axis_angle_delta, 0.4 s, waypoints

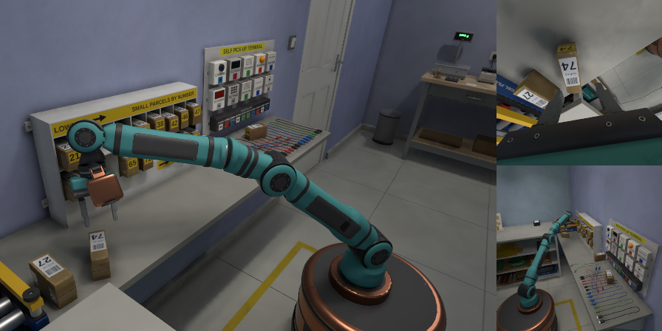R 884 536 146, -21 22 -95, -73 -68 1, 60. Base. Camera 387 1201 728, 15 -88 -46, -97 -21 9

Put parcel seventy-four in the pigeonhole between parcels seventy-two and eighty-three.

position: -2.0 5.3 -4.0; rotation: 0.68 0.56 -0.46 13.7
base: 0.0 0.0 0.0
